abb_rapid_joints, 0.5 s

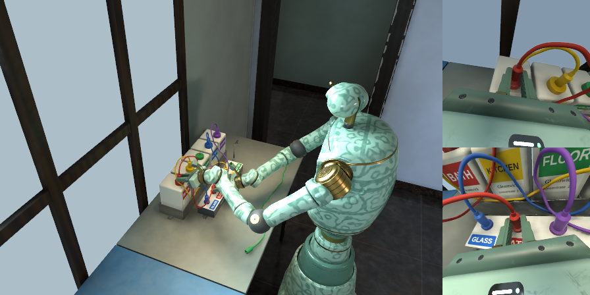R joints 47 5 -74 69 -8 -54 91, 597 48 77, 87 24 -43, 27 -96 0, 19. L joints 51 25 -47 80 18 -53 62, 708 187 214, 91 -6 -40, -6 -100 0, 19. Torso joints 362. Base. Camera 23 1351 1346, 31 -75 -58, -92 -39 1
T_ROB_R: MoveAbsJ [46.7,4.6,-73.8,68.8,-7.7,-53.8,91.3], vmax, fine, tool0;
T_ROB_R: g_MoveTo 19.0;
T_ROB_L: MoveAbsJ [51.3,24.6,-47.1,79.8,17.8,-53.3,62.0], vmax, fine, tool0;
T_ROB_L: g_MoveTo 19.0;
Set_torso [362.0];
Set_base [0.0,0.0,0.0];

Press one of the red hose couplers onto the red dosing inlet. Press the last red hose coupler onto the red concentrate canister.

T_ROB_R: MoveAbsJ [47.5,5.2,-73.5,71.3,-2.3,-56.4,88.5], vmax, fine, tool0;
T_ROB_R: g_MoveTo 0.0;
T_ROB_L: MoveAbsJ [52.4,25.0,-46.9,81.3,23.4,-57.8,60.5], vmax, fine, tool0;
T_ROB_L: g_MoveTo 0.4;
Set_torso [360.4];
Set_base [-0.1,0.1,0.0];
